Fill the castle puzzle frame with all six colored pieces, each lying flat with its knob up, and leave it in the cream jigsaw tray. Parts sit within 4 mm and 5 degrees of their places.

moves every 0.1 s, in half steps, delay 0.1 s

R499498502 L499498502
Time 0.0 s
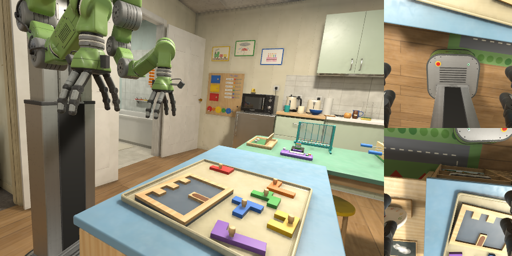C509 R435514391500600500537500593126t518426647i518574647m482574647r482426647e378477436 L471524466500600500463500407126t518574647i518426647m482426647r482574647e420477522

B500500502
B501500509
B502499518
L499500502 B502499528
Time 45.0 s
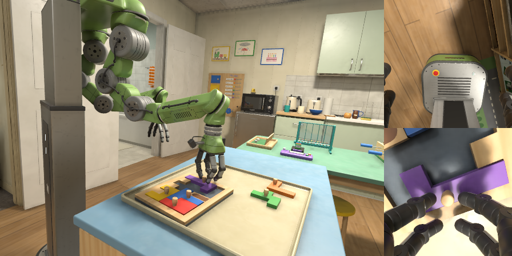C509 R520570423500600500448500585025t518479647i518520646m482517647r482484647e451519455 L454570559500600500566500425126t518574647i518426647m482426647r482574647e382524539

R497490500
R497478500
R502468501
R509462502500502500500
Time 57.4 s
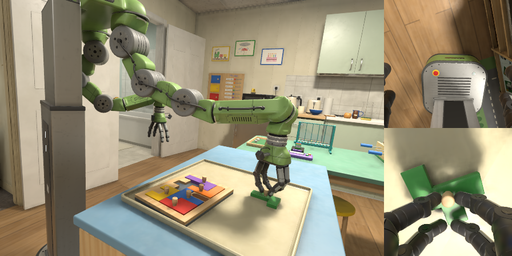C509 R569572411500600500438500579013t519486647i518515647m482510646r482492647e497509439 L454570558500600500566500425126t518574647i518426647m482426647r482574647e381524539

R497498500m500495500r500503500
Rt500504498i500492497m500495497r500506497
Rt500509496i500486494m500490494r500512493
Rt500512495i500482492m500485491r500517490
Rr500515492
R497492500
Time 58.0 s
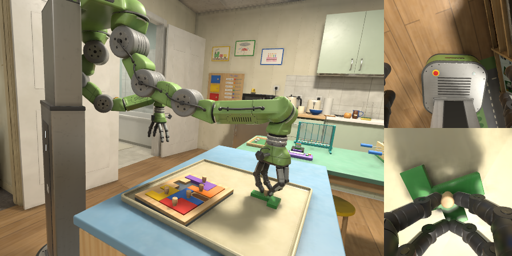C509 R569572411500600500438500579010t519487646i518513646m482506646r482495646e497509439 L454570558500600500566500425126t518574647i518426647m482426647r482574647e381524539

R497478500m500486493
R497462500
R493448500500498500500
R480444503500490500500
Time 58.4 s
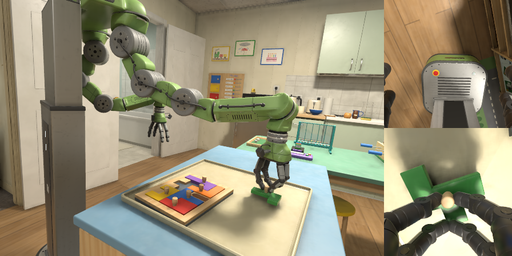C509 R569569411500600500438500579009t519487646i518513646m482506646r482496646e496508439 L454570558500600500566500425126t518574647i518426647m482426647r482574647e381524539

R460448507500476500500
R432464511499458502500
R400482512499440502500
R378496515500426503500
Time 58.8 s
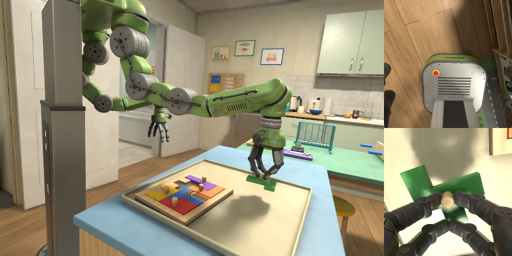C509 R561559412501600499426501567009t519487646i518513646m482506646r482496646e490509441 L454570558500600500566500425126t518574647i518426647m482426647r482574647e381524539

R367500517500418503500
R364500514500418503500
R360500512500418503500
R362500510501416506500
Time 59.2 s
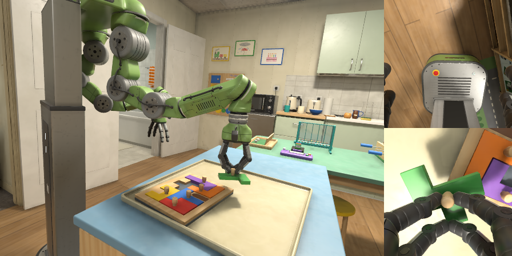C509 R535558415502600499402502518009t519487646i518513646m482506646r482496646e466514448 L454570558500600500566500425126t518574647i518426647m482426647r482574647e381524539

R366500508501418506500e399498544
R380504506500426503500e415508543
R404510505500440503500e434510538
R430520502500456503500e454506528
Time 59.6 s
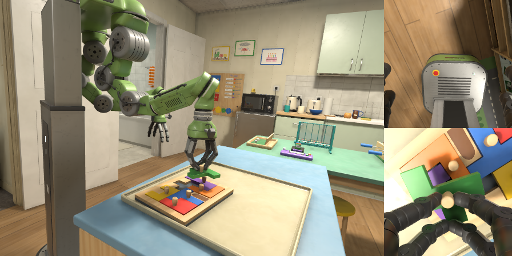C509 R508558417502600499407501462009t519487646i518513646m482506646r482496646e444515457 L454570558500600500566500425126t518574647i518426647m482426647r482574647e382524539

R460528500500476503500e475510516 Le500498500
R482532501500490503500e490512507 Le500496500
R494528501e496504502
R497518500500500503500
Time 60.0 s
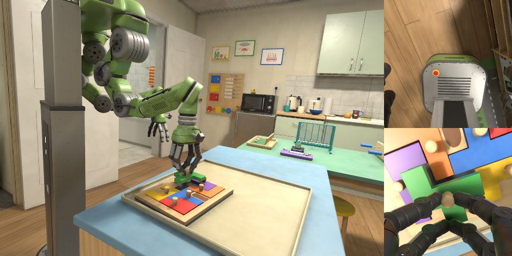C509 R498563417501600500417500444009t519487646i518513646m482506646r482496646e437517462 L454570559500600500566500425126t518574647i518426647m482426647r482574647e382524539

R497508500
hold
hold
R498500499
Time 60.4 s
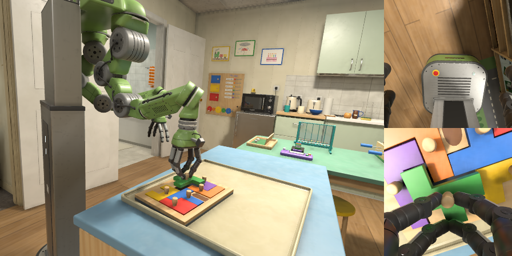C509 R498566417499600500417499444009t519487646i518513646m482506646r482496646e437517462 L454570559500600500566500425126t518574647i518426647m482426647r482574647e382523539

R500502500500500497500
R500506500
R497508500
R497508500
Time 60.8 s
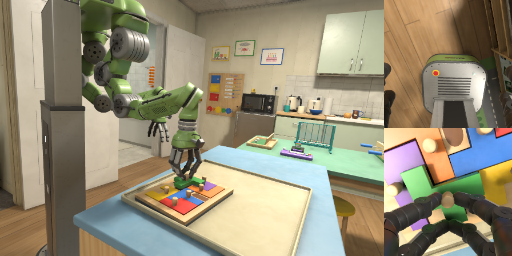C509 R499567417500600500417500444009t519487646i518513646m482506646r482496646e437518462 L454570559500600500566500425126t518574647i518426647m482426647r482574647e382523539

R497508500
R500508500
R500506500
hold
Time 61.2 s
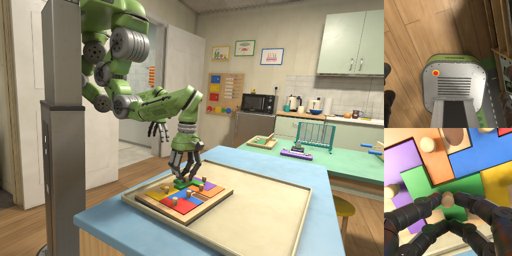C509 R499569417500600500417500444009t519487646i518513646m482506646r482496646e437519462 L454570559500600500566500425126t518574647i518426647m482426647r482574647e382523539

hold
hold
R497502500
R497506500t500508497i500488495m500489495r500511495
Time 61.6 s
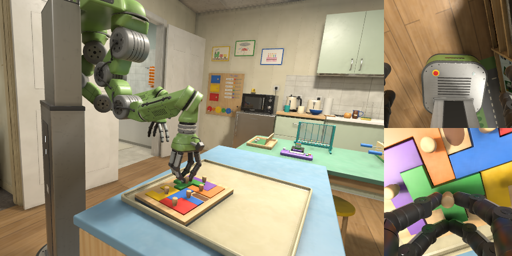C509 R499569417500600500417500444009t519487646i518513646m482506646r482496646e437519462 L454570559500600500566500425126t518574647i518426647m482426647r482574647e382523539

R498506499t500503499i500496499m500496499r500504499
R498502499t500499500i500501500m500501500r500499500
Rt500499500i500501500m500501500
Rt500498499i500502499m500502499r500498499
Rt500498500i500502500m500502500
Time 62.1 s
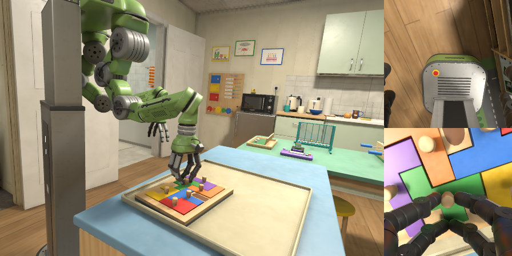C509 R498570417500600500417500444014t519485646i518515646m482508646r482493646e437520462 L454570559500600500566500425126t518574647i518426647m482426647r482574647e382523539

Rt500494500i500506500m500507500r500493500
Ri500505501m500510501r500488501
Rt500497500i500503500
R500496500
R500486500
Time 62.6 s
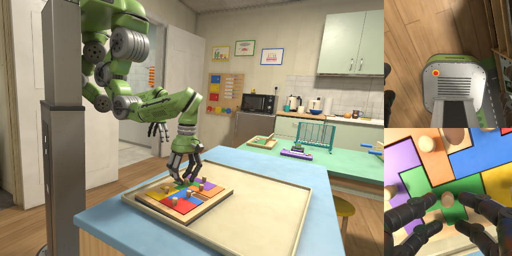C509 R498570417500600500417500444024t519480646i518520647m482517646r482484646e437520462 L454570559500600500566500425126t518574647i518426647m482426647r482574647e382523539

R497474500t500497501i500503500m500504500r500495500
R496456502t500492501i500509500m500510500r500490500
R496442502t500488500i500513500m500514500r500486500
R490434507t500490500e501478498
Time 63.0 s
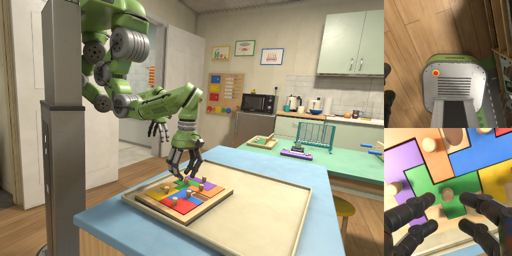C509 R498565417501600499417500444030t519477647i518523647m482522647r482478647e437517462 L454570558500600500566500425126t518574647i518426647m482426647r482574647e382523539

R480432513r500494500e496482502
R473436519e488484509
R467448523e482484514
R466468525e477490517
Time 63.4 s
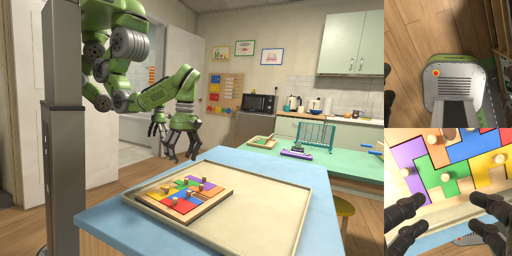C509 R495551420501600499417501444050t519467647i518533647m482533647r482467647e436513463 L454570559500600500566500425126t518574647i518426647m482426647r482574647e382523539

R469484521
R477496517
R486500509
R492500504
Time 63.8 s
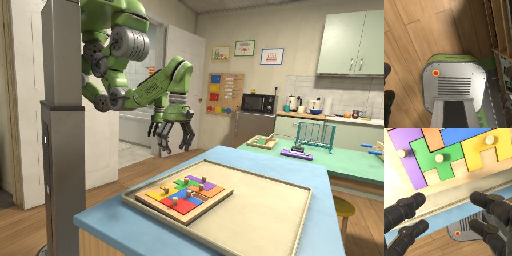C509 R489547424501600499417501444050t519467647i518533647m482533647r482467647e431512467 L454570559500600500566500425126t518574647i518426647m482426647r482574647e381523539

hold
hold
hold
hold
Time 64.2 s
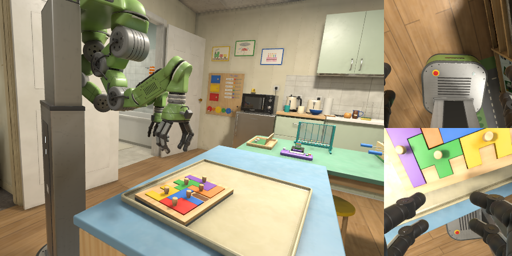C509 R488547425501600500417500444050t519467647i518533647m482533647r482467647e430512467 L454570559500600500566500425126t518574647i518426647m482426647r482574647e381523539

hold
hold
hold
hold
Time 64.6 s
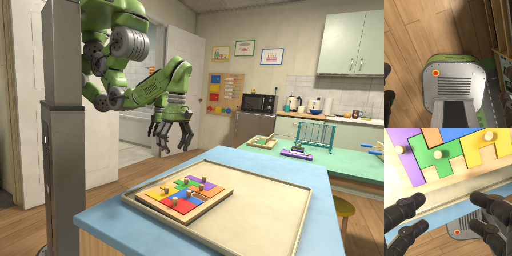C509 R488547425501600500417500444050t519467647i518533647m482533647r482467647e430512467 L454570559500600500566500425126t518574647i518426647m482426647r482574647e381523539

hold
hold
hold
hold
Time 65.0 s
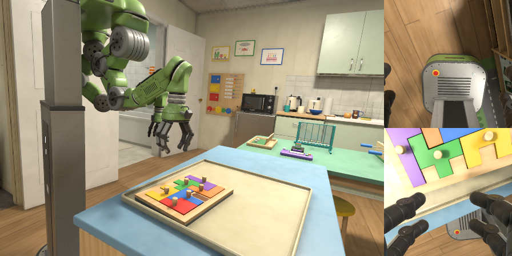C509 R488547425500600500417500444050t519467647i518533647m482533647r482467647e430512467 L454570559500600500566500425126t518574647i518426647m482426647r482574647e381523539

done
